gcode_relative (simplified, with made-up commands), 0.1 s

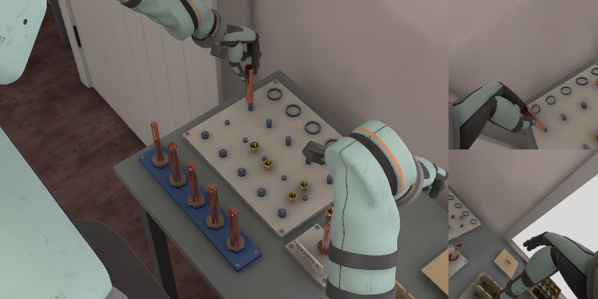R 449 -130 269, 0 0 -100, 100 0 0, 81, tips 13 -10 103, 18 89 104, 3 90 105. L 556 313 101, 3 -24 -97, -99 -11 0, 4, tips 13 -26 105, 14 -49 106, 5 -37 55. Base. Camera 2 -404 998, 35 52 -78, 79 -61 -4

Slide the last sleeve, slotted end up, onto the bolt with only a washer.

T2 G91 G1 X-10.6 Y0.1 Z20.5 A-0.1 B-0.1 C-1.8 S0.0
